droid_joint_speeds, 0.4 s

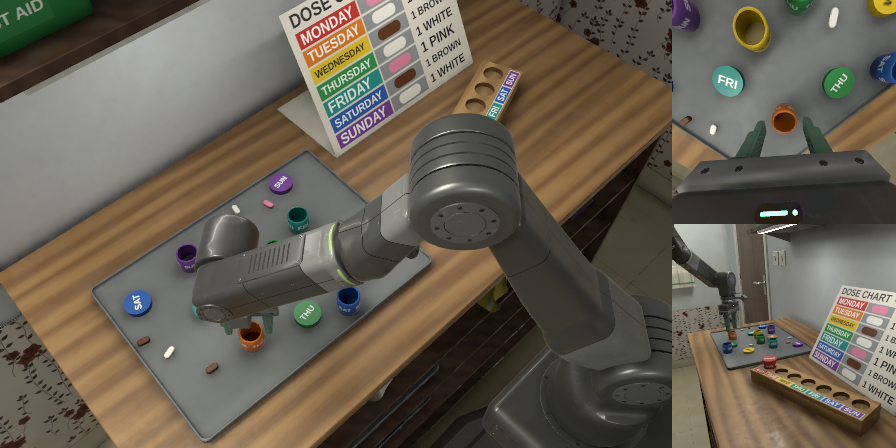R joints -43 46 77 0 57 -95, 506 326 905, 0 0 -100, -67 -75 0, 53. Torso joints 451. Base. Camera 45 540 1856, 44 -39 -81, -68 -74 -2

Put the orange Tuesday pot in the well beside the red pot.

[0.00, 0.10, 0.04, 0.00, -0.15, 0.00, 0.52, 0.000, 0.000, 0.000, 0.000]
